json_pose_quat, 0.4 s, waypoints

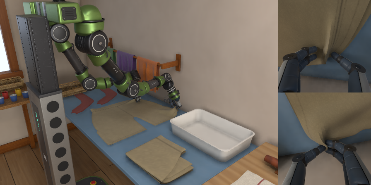R 718 -167 43, 34 11 -93, 0 99 12, 0, tips 0 -5 141, 12 9 145, -12 8 144. L 609 177 18, 21 -5 -98, 0 100 -5, 36, tips 0 26 144, 12 -27 145, -12 -28 146. Base. Camera -427 -1293 811, 54 75 -38, 80 -60 -3
{"right": {"position": [0.718, -0.167, 0.043], "rotation": [0.174, 0.011, 0.983, 0.058], "gripper": 0.000, "thumb": [0.000, -0.005, 0.141], "index": [0.012, 0.009, 0.145], "middle": [-0.012, 0.008, 0.144]}, "left": {"position": [0.609, 0.177, 0.018], "rotation": [0.105, 0.000, 0.994, -0.024], "gripper": 0.036, "thumb": [0.000, 0.026, 0.144], "index": [0.012, -0.027, 0.145], "middle": [-0.012, -0.028, 0.146]}, "base": [0.000, 0.000, 0.000]}

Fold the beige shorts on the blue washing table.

{"right": {"position": [0.719, -0.167, 0.042], "thumb": [0.000, 0.012, 0.131], "index": [0.012, -0.008, 0.136], "middle": [-0.012, -0.008, 0.136]}, "left": {"position": [0.609, 0.174, 0.016], "rotation": [0.108, 0.001, 0.994, -0.023], "gripper": 0.048, "thumb": [0.000, 0.033, 0.146], "index": [0.012, -0.030, 0.148], "middle": [-0.012, -0.028, 0.147]}, "base": [-0.001, 0.000, 0.000]}
